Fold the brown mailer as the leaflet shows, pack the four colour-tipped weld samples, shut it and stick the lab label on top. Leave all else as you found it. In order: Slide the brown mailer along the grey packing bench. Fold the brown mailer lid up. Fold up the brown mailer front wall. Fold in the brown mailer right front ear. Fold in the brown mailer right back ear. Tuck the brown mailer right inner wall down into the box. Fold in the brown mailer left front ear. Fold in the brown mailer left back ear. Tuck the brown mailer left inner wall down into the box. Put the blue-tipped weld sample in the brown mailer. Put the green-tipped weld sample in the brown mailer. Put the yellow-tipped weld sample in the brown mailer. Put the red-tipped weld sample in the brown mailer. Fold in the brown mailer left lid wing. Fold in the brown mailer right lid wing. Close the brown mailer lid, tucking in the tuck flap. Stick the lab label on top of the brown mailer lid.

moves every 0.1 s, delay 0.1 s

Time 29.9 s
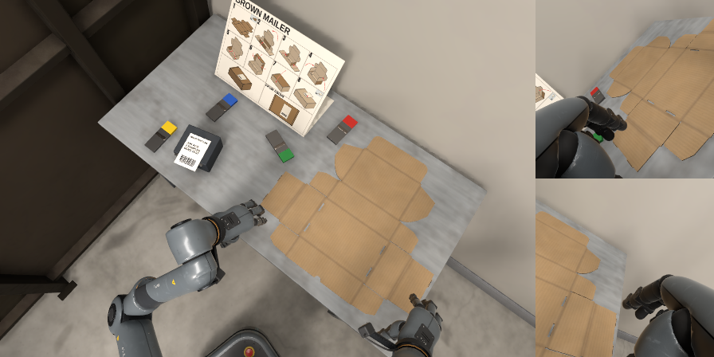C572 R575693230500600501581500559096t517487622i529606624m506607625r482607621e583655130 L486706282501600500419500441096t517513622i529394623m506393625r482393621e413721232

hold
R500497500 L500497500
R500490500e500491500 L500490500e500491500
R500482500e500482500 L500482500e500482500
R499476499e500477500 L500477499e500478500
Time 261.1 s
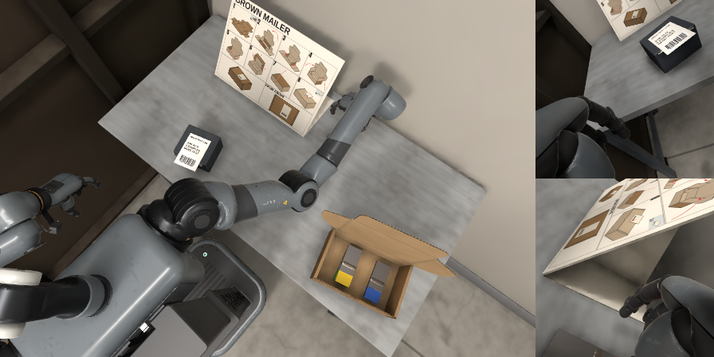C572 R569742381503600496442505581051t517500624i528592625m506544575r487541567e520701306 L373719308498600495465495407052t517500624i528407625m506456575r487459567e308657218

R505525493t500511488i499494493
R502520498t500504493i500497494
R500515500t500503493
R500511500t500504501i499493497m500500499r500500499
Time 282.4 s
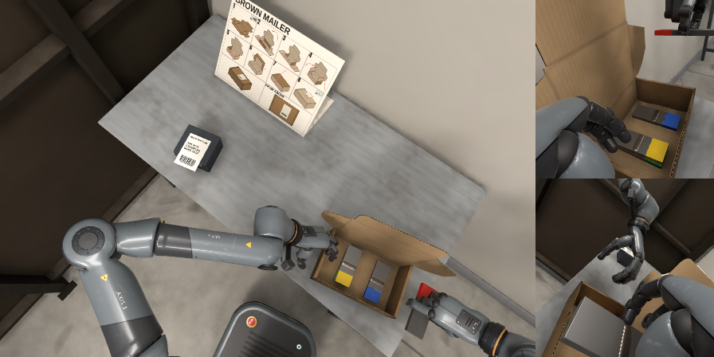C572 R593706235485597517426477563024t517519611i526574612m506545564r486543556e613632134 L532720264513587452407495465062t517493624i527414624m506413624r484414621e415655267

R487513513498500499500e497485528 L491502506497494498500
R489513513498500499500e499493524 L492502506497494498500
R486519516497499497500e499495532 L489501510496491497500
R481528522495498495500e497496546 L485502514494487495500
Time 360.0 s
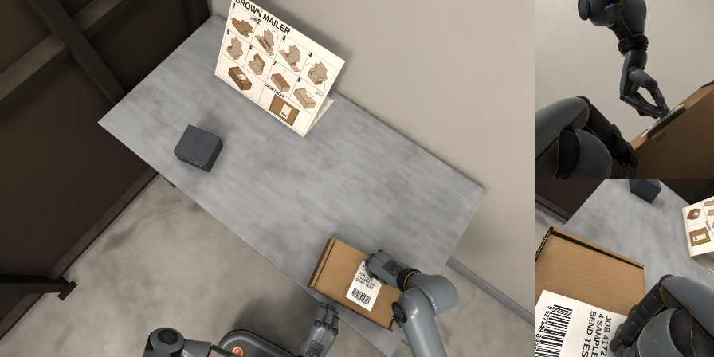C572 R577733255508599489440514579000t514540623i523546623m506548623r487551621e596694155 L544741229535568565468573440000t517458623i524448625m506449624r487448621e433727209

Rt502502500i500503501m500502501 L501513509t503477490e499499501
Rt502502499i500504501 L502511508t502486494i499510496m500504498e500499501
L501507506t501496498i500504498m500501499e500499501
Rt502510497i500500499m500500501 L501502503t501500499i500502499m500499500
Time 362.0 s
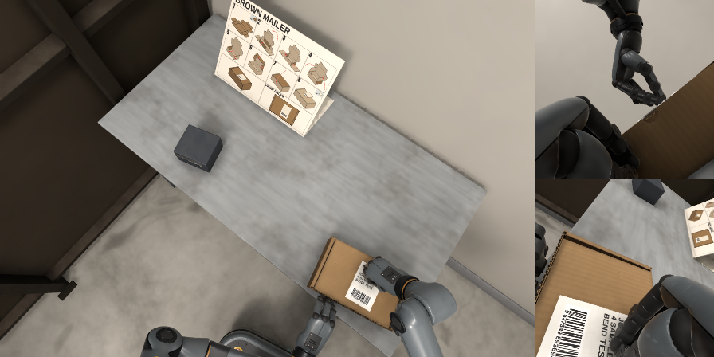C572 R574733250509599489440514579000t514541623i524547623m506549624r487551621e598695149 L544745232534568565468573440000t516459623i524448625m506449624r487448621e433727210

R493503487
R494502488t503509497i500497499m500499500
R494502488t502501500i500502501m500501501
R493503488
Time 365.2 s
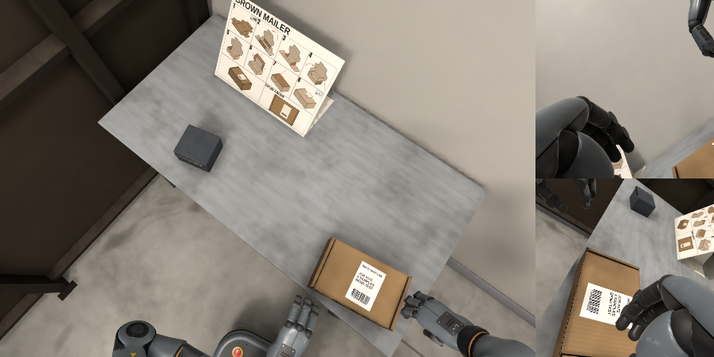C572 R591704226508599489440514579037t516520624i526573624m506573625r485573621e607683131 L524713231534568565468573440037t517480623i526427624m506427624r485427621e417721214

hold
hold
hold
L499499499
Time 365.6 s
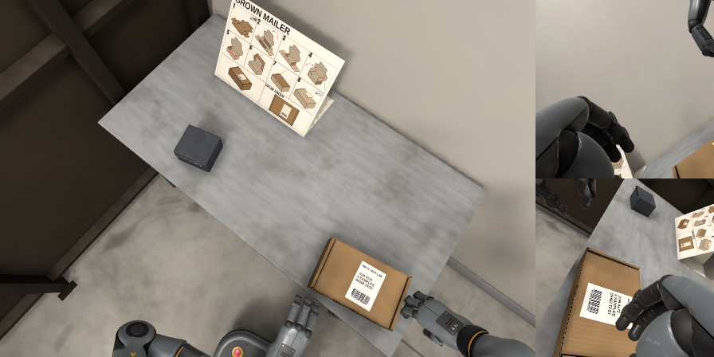C572 R590704226509599489440514579037t516520624i526573624m506573625r485573621e607683131 L524713231534568565468573440037t517480623i526427624m506427624r485427621e417721214

hold
hold
hold
hold
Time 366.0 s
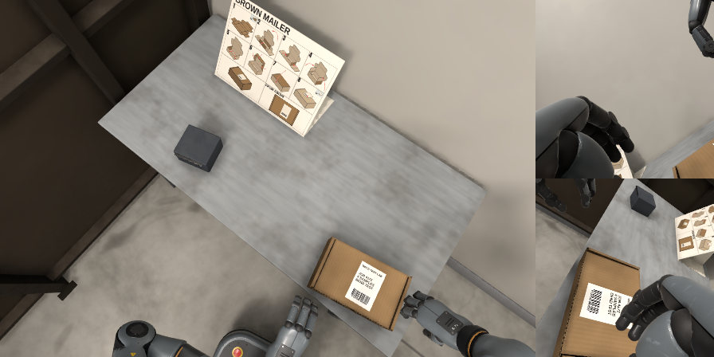C572 R590704226509599489440514579037t516520624i526573624m506573625r485573621e607683131 L524712231534568565468573440037t517480623i526427624m506427624r485427621e417721214

hold
hold
hold
hold
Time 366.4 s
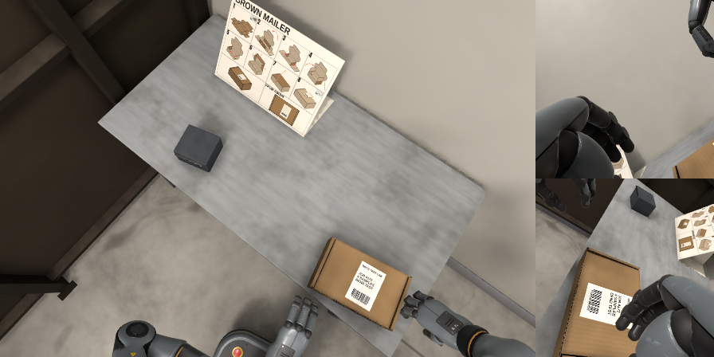C572 R590704226509599489440514579037t516520624i526573624m506573625r485573621e607683131 L524712231534568565468573440037t517480623i526427624m506427624r485427621e417721214

hold
hold
hold
hold
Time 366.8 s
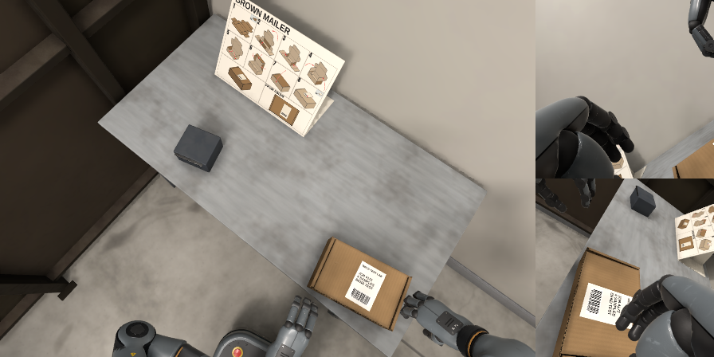C572 R590704226509599489440514579037t516520624i526573624m506573625r485573621e607683131 L524712231534568565468573440037t517480623i526427624m506427624r485427621e417721214

done
